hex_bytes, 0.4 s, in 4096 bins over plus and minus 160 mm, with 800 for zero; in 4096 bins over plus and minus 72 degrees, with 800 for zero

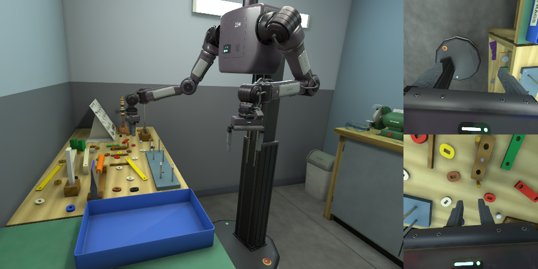R -409 373 1352, 0 100 0, -64 0 77, 29. L 178 268 841, 0 100 1, -99 0 -16, 110. Base. Camera 1252, 1 26 97, 100 -5 0

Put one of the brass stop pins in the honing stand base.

800804802800800800BD47FD8017FF800800800000AB890B792
